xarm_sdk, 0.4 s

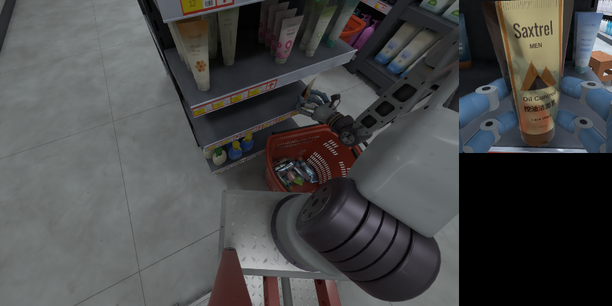R 848 -121 595, 85 49 -17, 50 -86 2, 45, tips 18 -30 146, 18 31 146, -18 28 146, -18 -27 145. Base. Camera 308 193 1104, 44 2 -90, 5 -100 0
arm.set_servo_cartesian([847.5, -120.7, 595.1, 172.8, -80.0, 37.4])
arm.set_gripper_position(304)
arm.move_thumb(18.4, -30.1, 146.3)
arm.move_index(18.4, 31.0, 146.0)
arm.move_middle(-18.4, 27.7, 145.9)
arm.move_ring(-18.4, -26.5, 145.5)
base.move(0.0, 0.0, 0.0)

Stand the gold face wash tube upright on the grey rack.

arm.set_servo_cartesian([889.3, -94.7, 583.9, 186.0, -81.4, 22.3])
arm.set_gripper_position(206)
arm.move_thumb(18.4, -16.6, 142.6)
arm.move_index(18.4, 10.2, 139.6)
arm.move_middle(-18.4, 10.6, 140.7)
arm.move_ring(-18.4, -12.4, 141.5)
base.move(0.0, -0.1, 0.0)
